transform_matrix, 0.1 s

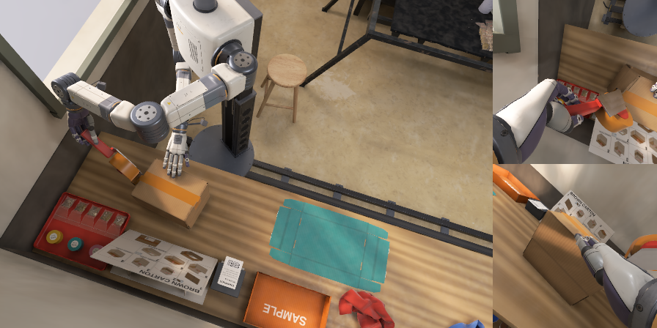R 346 184 945, 25 26 -93, 65 67 36, 29, tips 55 104 75, 26 143 97, 4 153 102, -18 144 99, -40 123 85. L 583 28 1182, 17 80 -58, -18 61 78, 16, tips 14 -30 124, 22 -61 125, 5 -61 125, -12 -51 119, -27 -56 109. Base. Camera 511 734 2241, -28 -26 -92, -79 61 6
right matrix: -0.720 0.645 0.255 0.346 0.694 0.673 0.257 0.184 -0.006 0.362 -0.932 0.945; gripper: 0.029; thumb: 0.055 0.104 0.075; index: 0.026 0.143 0.097; middle: 0.004 0.153 0.102; ring: -0.018 0.144 0.099; little: -0.040 0.123 0.085
left matrix: -0.969 -0.179 0.169 0.583 0.027 0.606 0.795 0.028 -0.245 0.775 -0.582 1.182; gripper: 0.016; thumb: 0.014 -0.030 0.124; index: 0.022 -0.061 0.125; middle: 0.005 -0.061 0.125; ring: -0.012 -0.051 0.119; little: -0.027 -0.056 0.109
base: 0.000 0.000 0.000

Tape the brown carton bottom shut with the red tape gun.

right matrix: -0.721 0.659 0.213 0.345 0.693 0.686 0.222 0.181 0.000 0.308 -0.952 0.933; gripper: 0.014; index: 0.027 0.141 0.100; middle: 0.003 0.140 0.115; ring: -0.018 0.145 0.095
left matrix: -0.969 -0.182 0.168 0.570 0.023 0.608 0.793 0.023 -0.247 0.773 -0.585 1.187; gripper: 0.001; thumb: 0.011 -0.069 0.105; index: 0.020 -0.036 0.114; middle: 0.004 -0.049 0.120; ring: -0.012 -0.051 0.120
